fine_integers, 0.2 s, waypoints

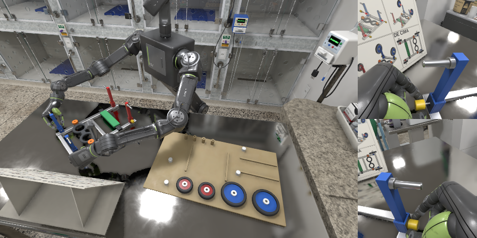R 678 -125 36, 2 69 -72, 100 -2 0, 7, tips 14 30 124, 16 59 126, 7 45 63, -10 43 56, -22 42 51. L 678 115 33, 1 -73 -69, -100 -2 0, 6, tips 11 -31 123, 16 -60 126, 7 -45 63, -10 -43 56, -22 -42 51. Base. Camera 698 782 725, -51 -51 -69, -71 70 1
67755,-12503,3630,-17966,-17556,-7300,726,1433,2981,12380,1585,5948,12573,658,4466,6279,-969,4301,5566,-2198,4171,5084,67844,11542,3341,17582,-17243,7554,592,1128,-3129,12313,1575,-5978,12564,689,-4463,6283,-1029,-4251,5595,-2197,-4172,5101,0,0,0

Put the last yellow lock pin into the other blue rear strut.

67747,-12979,3586,-17909,-17601,-7243,1566,1533,2381,12380,1485,6747,12473,658,4166,6679,-969,4001,5866,-2098,3871,5384,67796,12252,3292,17402,-17291,7548,1387,1428,-2529,12413,1456,-6634,12539,689,-4163,6683,-1029,-3951,5895,-2197,-4172,5401,63,-47,-2
